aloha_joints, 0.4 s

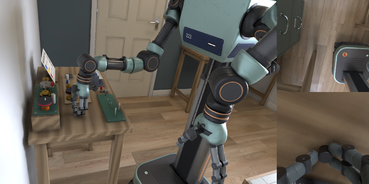R joints 26 -6 71 -3 -85 -103, 600 -177 20, 20 5 -98, -26 97 0, 13, tips 0 -14 146, 12 16 147, -12 16 147. L joints -44 141 118 -70 28 -52, 411 362 167, 0 0 -100, 0 -100 0, 126, tips 0 75 145, 12 -74 147, -12 -74 147. Torso joints 748. Base. Camera 808 604 561, -50 -74 -45, -86 49 15
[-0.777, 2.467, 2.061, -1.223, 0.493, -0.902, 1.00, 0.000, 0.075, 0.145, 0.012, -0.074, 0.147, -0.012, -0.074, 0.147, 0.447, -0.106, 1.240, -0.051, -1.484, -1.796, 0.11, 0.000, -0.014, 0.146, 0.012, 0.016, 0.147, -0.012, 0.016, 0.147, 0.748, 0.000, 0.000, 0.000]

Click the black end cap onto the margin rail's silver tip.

[-0.776, 2.467, 2.061, -1.223, 0.493, -0.902, 1.00, 0.000, 0.075, 0.145, 0.012, -0.074, 0.147, -0.012, -0.074, 0.147, 0.447, -0.106, 1.240, -0.052, -1.483, -1.796, 0.00, 0.000, 0.011, 0.133, 0.012, -0.004, 0.138, -0.012, -0.003, 0.138, 0.748, 0.000, 0.000, 0.000]
